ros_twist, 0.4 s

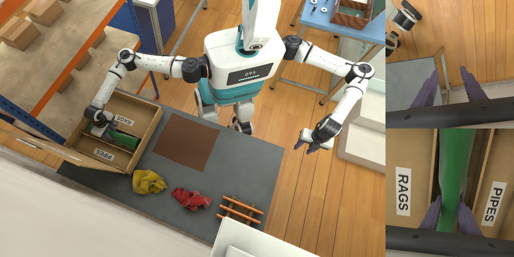R 114 -715 833, 0 0 -100, 79 -61 0, 35. L 478 204 908, 0 0 -100, 61 79 0, 50. Base. Camera 691 -392 1983, -40 9 -91, 26 97 -2

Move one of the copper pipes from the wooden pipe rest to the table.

right_twist: {linear: {x: 0.000, y: 0.000, z: 0.010}, angular: {x: 0.00, y: 0.00, z: 0.00}}
right_gripper: {position: 0.052}
left_twist: {linear: {x: 0.000, y: 0.000, z: 0.000}, angular: {x: 0.00, y: 0.00, z: 0.00}}
left_gripper: {position: 0.050}
cmd_vel: {linear: {x: 0.000, y: 0.000}, angular: {z: 0.000}}
